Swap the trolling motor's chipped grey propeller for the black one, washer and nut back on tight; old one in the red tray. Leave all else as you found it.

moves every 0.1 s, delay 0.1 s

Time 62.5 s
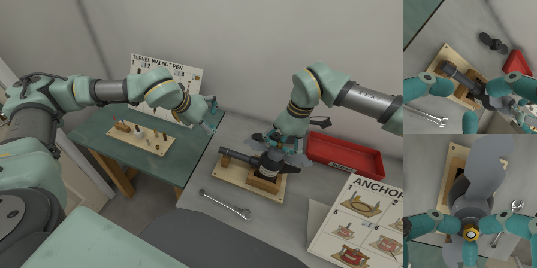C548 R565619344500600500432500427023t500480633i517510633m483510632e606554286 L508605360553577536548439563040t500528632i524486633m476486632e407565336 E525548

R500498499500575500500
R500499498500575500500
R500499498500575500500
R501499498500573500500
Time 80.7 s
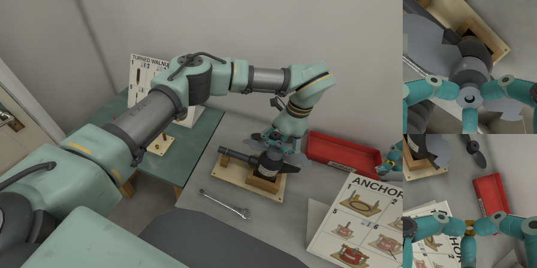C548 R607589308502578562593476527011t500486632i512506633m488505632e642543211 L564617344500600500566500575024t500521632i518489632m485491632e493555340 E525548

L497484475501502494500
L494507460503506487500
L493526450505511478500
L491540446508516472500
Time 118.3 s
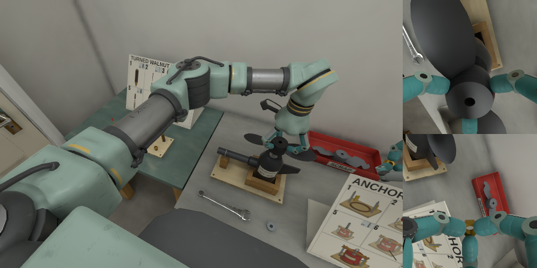C548 R608589308502578562593476527011t500486632i513506632m489507632e642543211 L564616343500600500523500597047t500532637i527483634m473484634e493559340 E525548

L498518500
L498515500i495503498
Ri496499497m505495495 L498512499m505502498
L498509499t500497499
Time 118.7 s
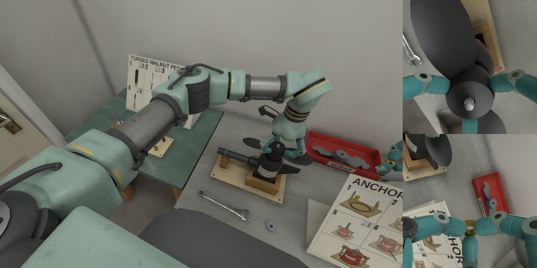C548 R608589308502578562593476527011t500486632i513506632m489507632e642543211 L564622343499600500523500597048t500533637i528483635m473484634e493562340 E525548

L499505499
hold
hold
hold
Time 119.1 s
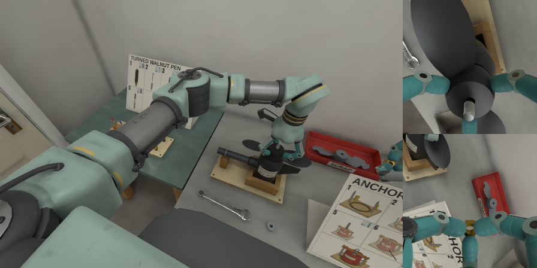C548 R608589308502578562593476527011t500486632i513507632m488507632e642543211 L564625343500600500523500597048t500533637i528483635m473484634e493564340 E525548

Lt500498499i498501499m502501499
L498499499t500500501i499500500m500500501
L498498499t500501501i501499502m499499502
L498496499t500503504i502499504m498499504
Ri496499498m504494496 L498486499t500502503
L498474499
L498461498500500499500t500501499m498499501
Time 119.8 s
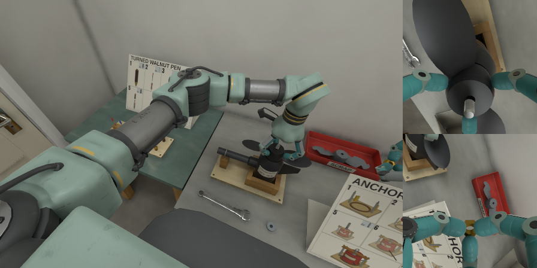C548 R608589308502578562593476527011t500486632i512507632m488507632e642543211 L564624343499600500523500597053t500536640i530482638m471483637e493563340 E525548

L498457494501500497500t500500498i501500500m498499501e496480503
L495465481502500489500m497499501
L493478467504500480500t500501499
L490492456504500473500
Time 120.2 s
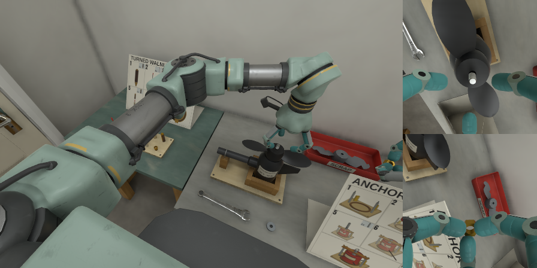C548 R607589308502578562593476527012t500486632i512507632m487505631e642543211 L563611340506600502523497597056t500536639i531482639m469482638e491557342 E525548

L489505449505500467500
Ri496498497m506498496 L488518444506500463500
L489531439505500469500
L490540435e486552488
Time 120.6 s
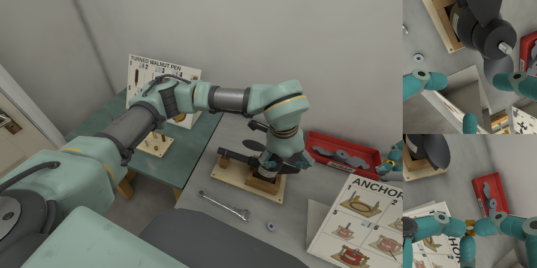C548 R608589308502578562593476527012t500487632i512507632m487505631e642543211 L562613324541591508519483597057t500537639i531482639m468482639e476571345 E525548

L493549435498500502500e520521488
L496558440495501521500e549493488
L498565452494500530500e559490484
L498571465495500529500e551504479
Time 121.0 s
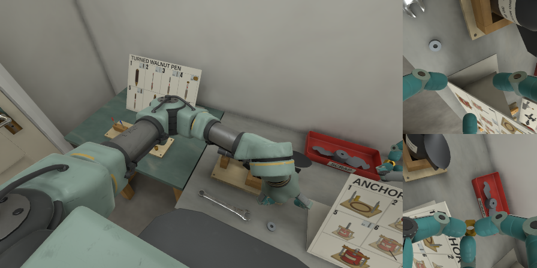C548 R608589308502578562593476527012t500487632i513507632m487505631e643543211 L560630304539592507519485597057t500537639i532482639m468482639e478583341 E525548

L497566478497500521500
L496555487
L495536494499500505500
hold
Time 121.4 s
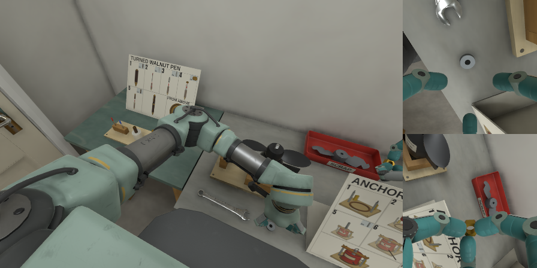C548 R607589308502578562593476527012t500487632i513507632m487505631e642543211 L558651296517599503522493597057t500537639i532482639m468482639e490586335 E525548

L498506499
hold
Ri495496497m506499497
hold
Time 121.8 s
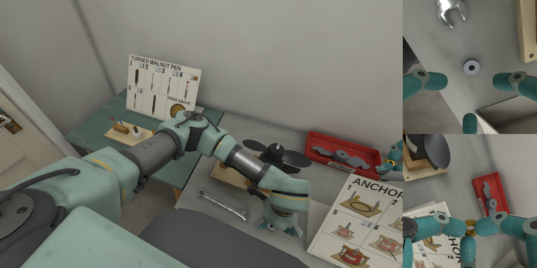C548 R608589308502578562593476527012t500487632i513507632m487505631e642543211 L559654296516599503522494597057t500537639i532482639m468482639e491589334 E525548

hold
hold
hold
hold
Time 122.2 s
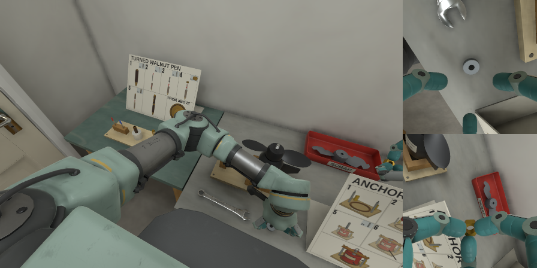C548 R608589308502578562593476527011t500487632i513507633m488505632e642543211 L558654296516599503522494597057t500537639i532482639m468482639e491589334 E525548

L499499500
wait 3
L502508501500500502500t500497497i496502494m504502494
L505518501499500504500t500495494
L509531502498500509500m504502495
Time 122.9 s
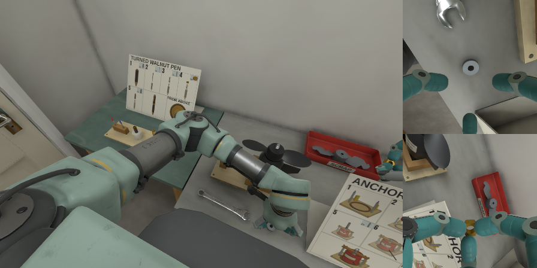C548 R608589308502578562593476527011t500487632i513507633m488505632e642543211 L559656297515599503522494597053t500535637i529483636m470483636e491589333 E525548

L510538501498500513500i496502498m504502498
L509539502498500512500t500499499
L505536500499500509500i497502500m503502500
L501529500t500498500
